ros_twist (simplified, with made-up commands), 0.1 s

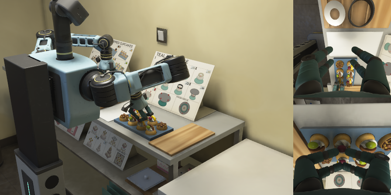R 409 -31 57, 29 0 -96, 0 100 -1, 10, tips 19 -14 109, 19 13 109, -19 6 108, -19 -6 108. L 412 254 165, 0 0 -100, 100 0 0, 43, tips 19 30 131, 19 -30 131, -19 -30 131, -19 29 131. Base. Camera -552 -1180 774, 60 70 -37, 76 -65 -1

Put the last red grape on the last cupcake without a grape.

right_twist: {linear: {x: 0.000, y: -0.001, z: -0.030}, angular: {x: 0.05, y: -0.05, z: 0.09}}
right_gripper: {position: 0.000}
right_thumb: {thumb_x: 0.000, thumb_y: 0.000, thumb_z: 0.000}
right_index: {index_x: 0.000, index_y: 0.000, index_z: 0.000}
right_middle: {middle_x: 0.000, middle_y: 0.000, middle_z: 0.000}
right_ring: {ring_x: 0.000, ring_y: 0.000, ring_z: 0.000}
left_twist: {linear: {x: 0.000, y: 0.000, z: 0.000}, angular: {x: 0.00, y: 0.00, z: 0.00}}
left_gripper: {position: 0.043}
left_thumb: {thumb_x: 0.000, thumb_y: 0.000, thumb_z: 0.000}
left_index: {index_x: 0.000, index_y: 0.000, index_z: 0.000}
left_middle: {middle_x: 0.000, middle_y: 0.000, middle_z: 0.000}
left_ring: {ring_x: 0.000, ring_y: 0.000, ring_z: 0.000}
cmd_vel: {linear: {x: 0.000, y: 0.000}, angular: {z: 0.00}}
